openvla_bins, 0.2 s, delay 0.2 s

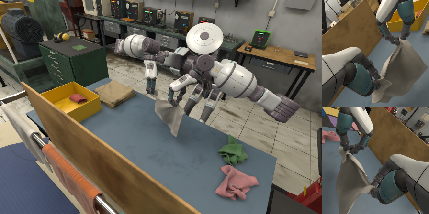R -54 -100 995, -5 80 59, -6 59 -81, 1, tips 20 49 152, 29 71 154, 6 70 154. L 84 -29 923, -5 79 61, 93 -18 32, 0, tips 23 -50 152, 31 -70 154, 6 -66 153. Base. Camera 825, 5 -79 -61

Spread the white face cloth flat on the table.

122 142 131 128 128 128 0 128 128 128 128 128 128 128 128 128 123 142 131 128 128 128 0 128 128 128 128 128 128 128 128 128 128 128 128
